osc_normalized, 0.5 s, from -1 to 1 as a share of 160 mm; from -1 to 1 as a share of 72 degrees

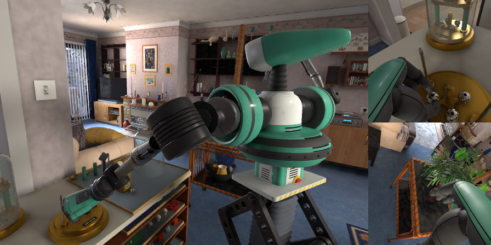R 380 -426 1332, 0 -1 -100, 100 -1 0, 96, tips 15 -12 123, 21 106 124, 4 106 125, -13 107 122, -28 104 102. L 233 653 876, 50 5 -86, 4 -100 -3, 8, tips 15 -30 124, 16 -61 126, 7 -45 62, -10 -42 56, -22 -42 51. Base. Camera -447 641 1332, 85 -48 -22, -48 -87 4

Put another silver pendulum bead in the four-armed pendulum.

[0.000, 0.000, 0.000, 0.000, 0.000, 0.000, -1.00, 0.000, 0.000, 0.000, 0.000, 0.000, 0.000, 0.000, 0.000, 0.000, 0.000, 0.000, 0.000, 0.000, 0.000, 0.000, 0.007, 0.007, -0.056, 0.000, 0.000, 0.000, 0.81, -0.001, 0.079, 0.020, -0.009, -0.082, 0.028, 0.000, 0.000, 0.000, 0.000, 0.000, 0.000, 0.000, 0.000, 0.000, 0.000, 0.000, 0.000]
